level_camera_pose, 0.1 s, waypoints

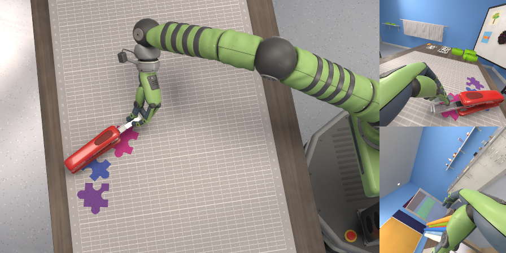R 763 1470 1028, -99 1 -13, -13 -5 99, 118, tips 15 -28 141, 23 110 144, 6 110 144. L -117 1700 536, -45 76 -47, -63 10 77, 0, tips 16 -34 146, 15 -53 144, 7 -34 74. Camera 1775, 3 96 29, 100 -3 0
R691868507401501487487495599118t500500500i500500500m500500500 L471925384455576453437510577000t500500500i500500500m500500500

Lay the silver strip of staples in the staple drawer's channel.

L468928385456579458441510580000t498497500i500502498m501500499
